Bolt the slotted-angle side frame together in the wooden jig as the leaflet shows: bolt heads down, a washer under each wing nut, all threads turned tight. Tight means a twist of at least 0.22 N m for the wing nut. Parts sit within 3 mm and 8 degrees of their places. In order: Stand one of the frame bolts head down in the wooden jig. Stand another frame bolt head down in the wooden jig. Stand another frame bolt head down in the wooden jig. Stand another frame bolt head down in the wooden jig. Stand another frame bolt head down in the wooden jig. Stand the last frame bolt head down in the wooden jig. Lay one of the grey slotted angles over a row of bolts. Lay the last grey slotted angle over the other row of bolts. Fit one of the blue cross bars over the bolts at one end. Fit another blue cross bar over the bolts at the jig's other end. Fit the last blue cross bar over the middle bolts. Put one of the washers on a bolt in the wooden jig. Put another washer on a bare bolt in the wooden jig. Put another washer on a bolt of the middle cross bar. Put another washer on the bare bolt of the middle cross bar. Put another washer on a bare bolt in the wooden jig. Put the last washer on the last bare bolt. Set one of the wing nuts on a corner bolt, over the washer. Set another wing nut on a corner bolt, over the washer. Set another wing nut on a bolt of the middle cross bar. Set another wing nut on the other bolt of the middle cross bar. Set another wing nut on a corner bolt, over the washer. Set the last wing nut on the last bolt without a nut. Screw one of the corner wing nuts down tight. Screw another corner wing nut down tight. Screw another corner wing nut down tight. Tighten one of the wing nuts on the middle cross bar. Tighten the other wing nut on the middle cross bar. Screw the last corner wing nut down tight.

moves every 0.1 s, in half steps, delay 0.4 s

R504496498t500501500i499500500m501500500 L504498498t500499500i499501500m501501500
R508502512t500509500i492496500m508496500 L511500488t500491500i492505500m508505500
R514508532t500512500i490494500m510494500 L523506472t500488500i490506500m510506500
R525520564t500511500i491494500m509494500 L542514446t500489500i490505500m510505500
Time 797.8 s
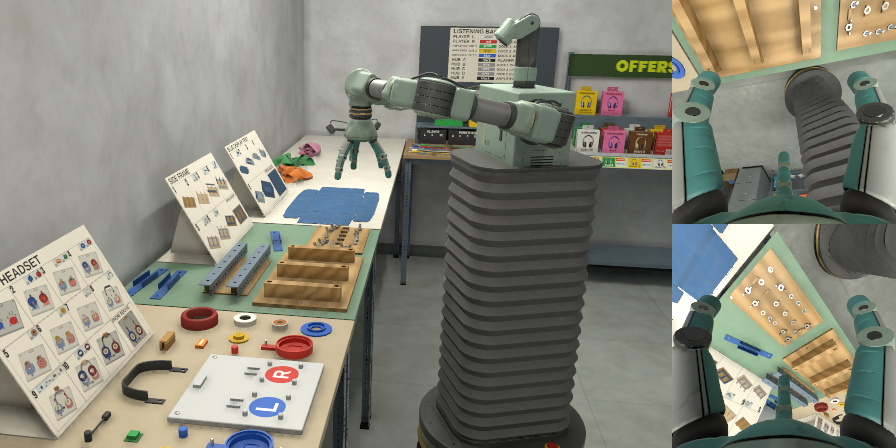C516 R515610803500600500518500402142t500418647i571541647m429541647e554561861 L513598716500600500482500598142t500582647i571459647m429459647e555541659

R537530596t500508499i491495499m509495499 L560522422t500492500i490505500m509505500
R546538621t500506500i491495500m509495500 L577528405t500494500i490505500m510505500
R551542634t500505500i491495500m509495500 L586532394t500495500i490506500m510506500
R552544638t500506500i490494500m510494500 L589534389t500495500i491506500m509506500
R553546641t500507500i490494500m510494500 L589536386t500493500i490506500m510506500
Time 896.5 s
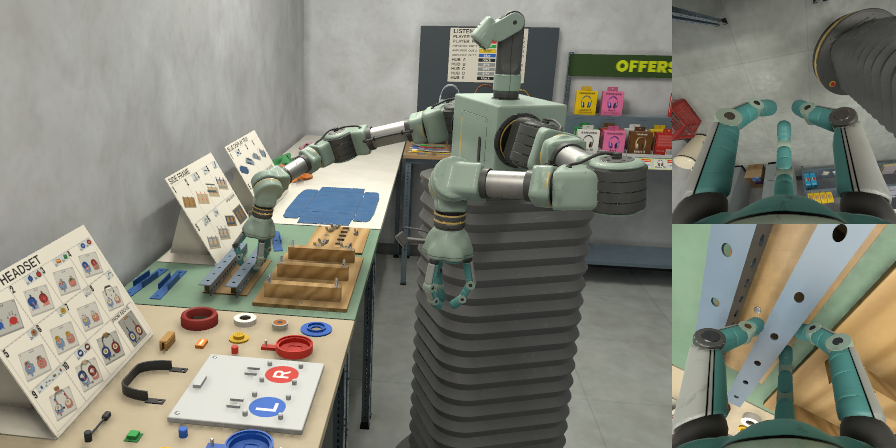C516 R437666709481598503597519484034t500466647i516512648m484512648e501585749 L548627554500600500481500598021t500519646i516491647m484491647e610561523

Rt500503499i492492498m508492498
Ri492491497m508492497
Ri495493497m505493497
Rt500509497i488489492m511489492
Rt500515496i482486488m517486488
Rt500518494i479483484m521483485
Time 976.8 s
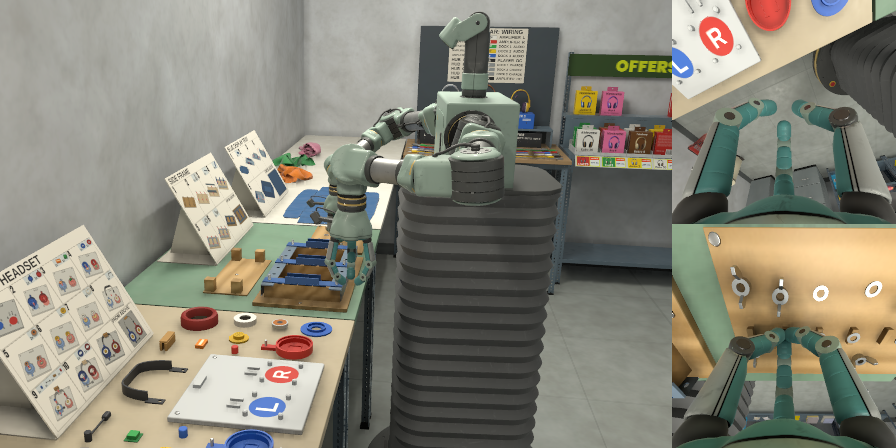C516 R499668779500600500563500578000t500493648i508505648m492505648e549579819 L503627584500600500507500600021t500519646i516491647m484491647e556561538

hold
hold
hold
R501496499
R501480499
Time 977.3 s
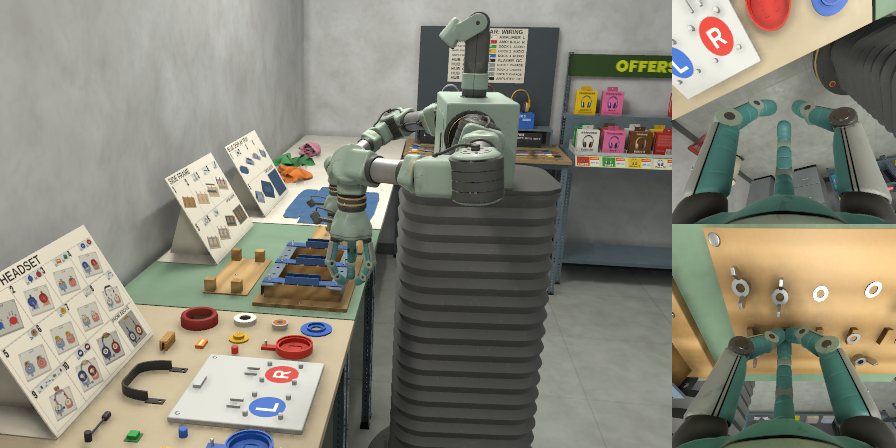C516 R499668780500600500563500578001t500493647i508505647m492505647e549579819 L503627584500600500507500600021t500519646i516491647m484491647e556561538

R500460497
R491442489
R478436477
R459444456
R441454437
R426460421
R417458410
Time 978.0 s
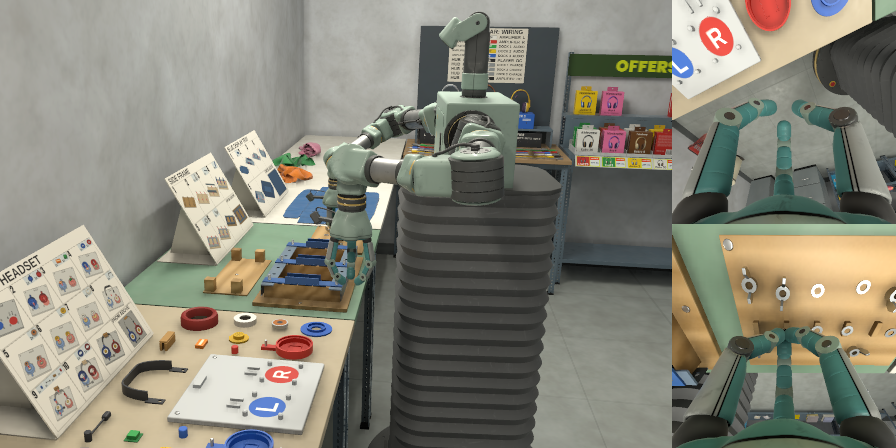C516 R498662778500600500563500578001t500493647i508505647m492505647e550577820 L503626584500600500507500600021t500519646i516491647m484491647e556561538

R413458406
R414462407
R421480414
R430500422
R444512440
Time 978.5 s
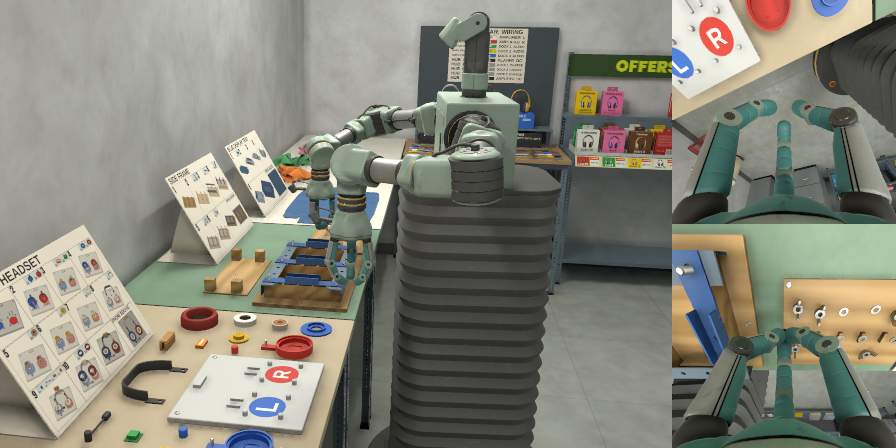C516 R483652763500600500563500578001t500493647i508505647m492505647e534576812 L503627584500600500507500600021t500519646i516491647m484491647e556561538

R460514458
R479508478
R493502490
hold
hold
